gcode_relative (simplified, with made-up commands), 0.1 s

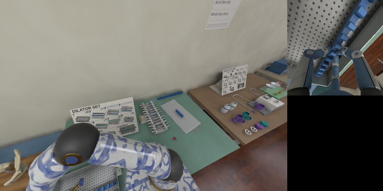R 102 453 37, -6 -9 -99, -100 -3 6, 12, tips 0 -19 147, 9 6 143, -9 7 144. Base. Camera 16 123 768, 67 -25 -70, -34 -94 0

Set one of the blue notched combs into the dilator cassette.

G91 G1 X-0.1 Y0.2 Z-2.4 A0.0 B0.0 C0.0 S0.0
